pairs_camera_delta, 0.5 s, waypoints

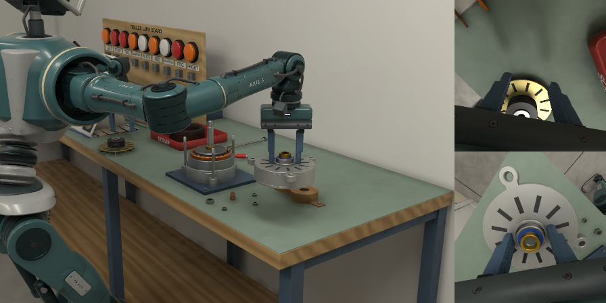R 131 14 1335, 1 96 29, -100 0 2, 49. L -355 -79 1995, 1 96 30, 99 4 -15, 56. Base. Camera 1412, 0 -96 -29

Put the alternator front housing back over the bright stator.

R: position x=-16 y=-81 z=+3 rotation rx=-0.2 ry=-0.3 rz=-0.6 grip=-10 | L: position x=+0 y=+0 z=+0 rotation rx=+0.0 ry=-0.1 rz=-0.1 | base forward=+0 left=+0 turn_left=+0.0
